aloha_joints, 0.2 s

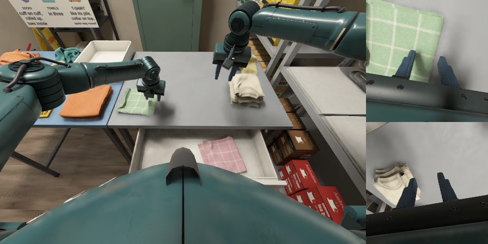R joints 97 29 -100 78 89 -76 -122, 587 -155 1002, 20 1 -98, 15 99 4, 41. L joints 81 17 -104 61 71 -65 -133, 626 143 855, 30 12 -94, -6 -99 -15, 45. Torso joints 428. Base. Head 0 53. Camera 104 0 1348, 61 0 -79, 0 -100 0
[1.407, 0.302, -1.814, 1.064, 1.233, -1.126, -2.318, 0.41, 1.688, 0.512, -1.752, 1.359, 1.546, -1.331, -2.127, 0.37, 0.428, 0.000, 0.000, 0.000, 0.000, 0.919]

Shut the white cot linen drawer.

[1.392, 0.292, -1.816, 1.045, 1.227, -1.114, -2.319, 0.34, 1.689, 0.513, -1.752, 1.359, 1.546, -1.331, -2.127, 0.37, 0.428, 0.000, 0.000, 0.000, 0.000, 0.918]
